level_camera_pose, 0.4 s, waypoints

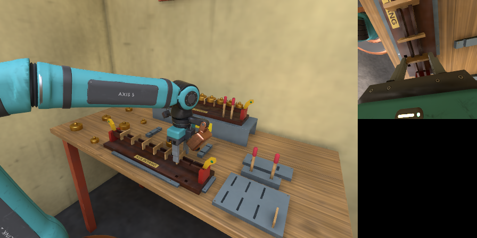R 14 397 573, 0 100 0, 56 0 83, 55. Base. Camera 479, 1 41 91, 100 -1 0
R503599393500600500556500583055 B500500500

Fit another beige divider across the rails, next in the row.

R503600393500600500557500582066
